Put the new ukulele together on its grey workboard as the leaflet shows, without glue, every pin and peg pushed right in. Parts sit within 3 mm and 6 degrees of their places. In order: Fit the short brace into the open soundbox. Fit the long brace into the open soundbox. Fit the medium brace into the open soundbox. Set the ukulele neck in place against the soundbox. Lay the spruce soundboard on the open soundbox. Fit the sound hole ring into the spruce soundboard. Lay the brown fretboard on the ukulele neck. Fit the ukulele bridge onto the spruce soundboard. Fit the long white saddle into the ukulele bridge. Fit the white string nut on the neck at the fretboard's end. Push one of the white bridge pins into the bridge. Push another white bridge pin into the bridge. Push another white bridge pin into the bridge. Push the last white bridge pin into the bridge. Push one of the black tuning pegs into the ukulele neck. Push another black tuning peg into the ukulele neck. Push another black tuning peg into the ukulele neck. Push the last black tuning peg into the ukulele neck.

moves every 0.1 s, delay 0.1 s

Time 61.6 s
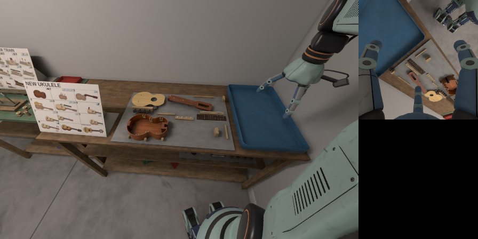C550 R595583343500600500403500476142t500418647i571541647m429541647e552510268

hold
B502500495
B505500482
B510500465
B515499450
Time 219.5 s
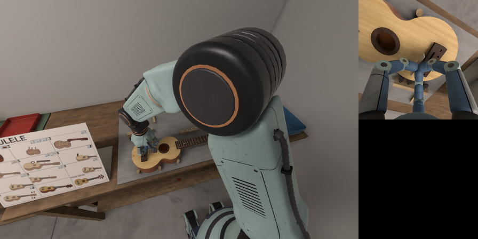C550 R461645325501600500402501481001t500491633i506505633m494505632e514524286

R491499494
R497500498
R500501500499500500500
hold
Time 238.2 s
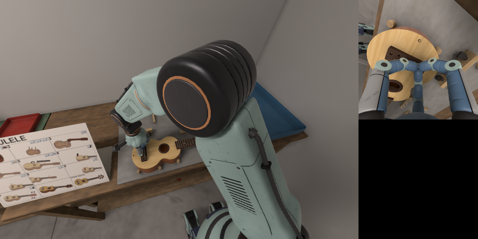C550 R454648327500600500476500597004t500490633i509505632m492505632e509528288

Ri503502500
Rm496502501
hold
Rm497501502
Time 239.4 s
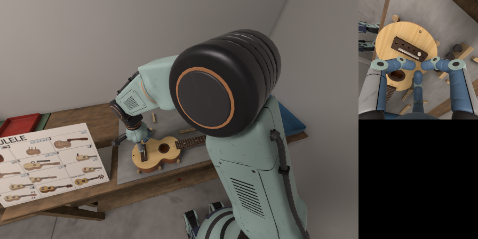C550 R460638331500600500476499597014t500485633i512507632m487508633e517523286

R550500532
R551501532500499499500
R551501532
R550501532
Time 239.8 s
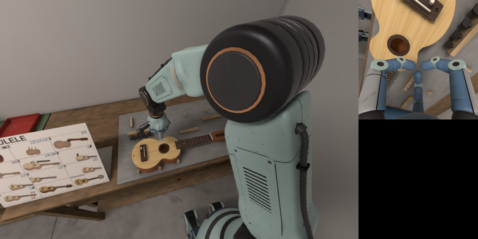C550 R483638345499600500475500597014t500485633i512507632m487508633e526522290

R550501532
R549505531
R547512530
R535524523
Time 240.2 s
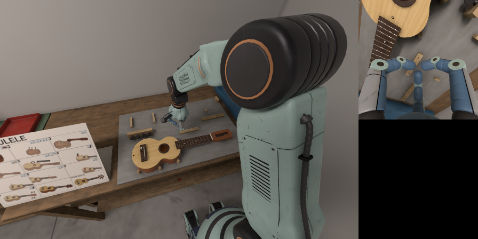C550 R502639357499600500475500597014t500485633i512507632m487508633e531523294

R518537513
R506537505
R501527501
R500516499
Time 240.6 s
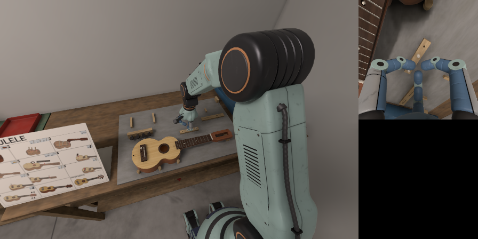C550 R513654364500600499475501597014t500485633i512507632m487508633e532531304

hold
hold
hold
R499506500500499500500
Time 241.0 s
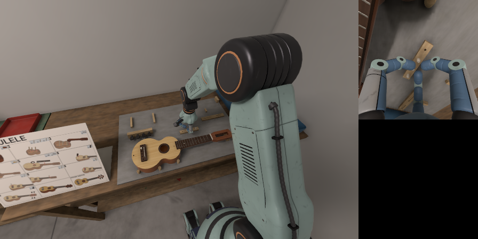C550 R512657364500600500475500597014t500485633i512507632m487508633e532531305

R499512500
R499513500
R500510500
hold
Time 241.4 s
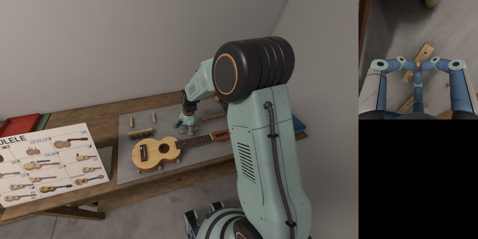C550 R512660363500600500474500597014t500485633i512507632m487508633e531533307

hold
R500500500
hold
Rt500505500i496497500m504498500
hold
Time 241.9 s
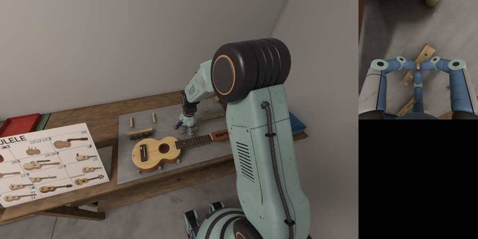C550 R512662363500600500474500597012t500487633i512507633m487507633e531534308

Rt500505500i496498500m504497500
Rt500505500i496498500m504497500
Rt500505500i496498500m504497500
Rt500501499i499499499m501500499
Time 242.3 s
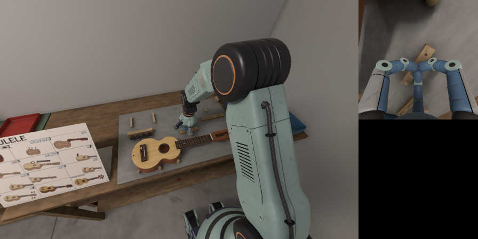C550 R512662364500600500474500597002t500492634i508505633m491505634e531534308

Rt500502497i496498496m504498496
Rt500503496i495497495m505497495
R500500500
R500495500t500503498
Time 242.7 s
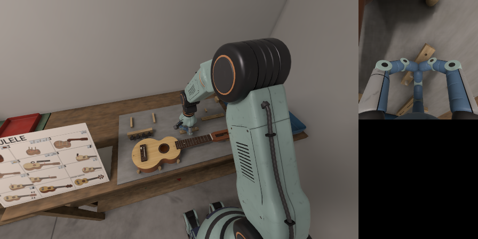C550 R512662363500600500474500597003t500492633i508504633m491505633e531534308

R500490500
R500482500
R499473499
R496460496
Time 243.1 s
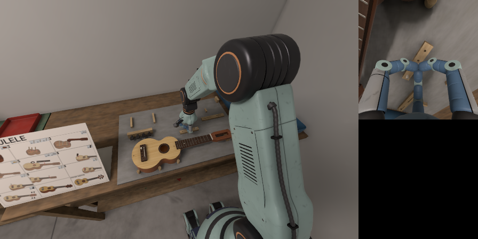C550 R512654363500600500474500597003t500492633i508504633m491505633e532530304

R490453492
R474465481
R458483471
R450494466
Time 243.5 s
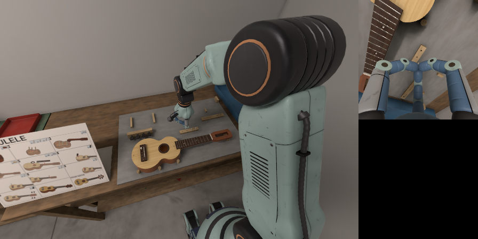C550 R503640357500600500474500597002t500492633i508504633m491505633e532523295

R449499465
R449501463
R448500463
R448500464
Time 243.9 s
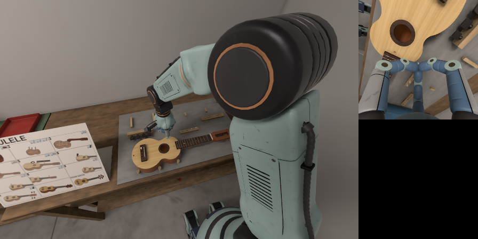C550 R478639340501600501474500597002t500492633i508504633m491505633e523522287

R449501465499501501500
R453502467
R460504472
R474510482
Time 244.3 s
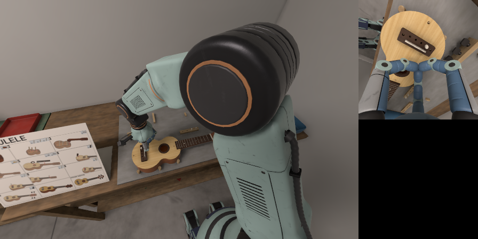C550 R458639326501600500475500597002t500492633i508504633m491505633e514524284

R488514492
R496510498
hold
hold
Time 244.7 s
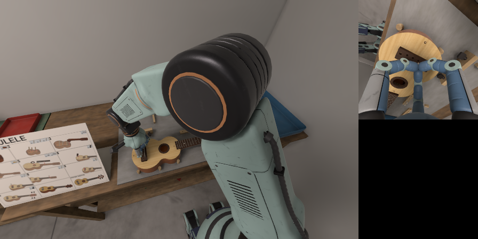C550 R455643324500600500475500597003t500492633i508504633m491505633e511525285

hold
R500502499499500501500
R499504499498500502500
R499504500
R501503501
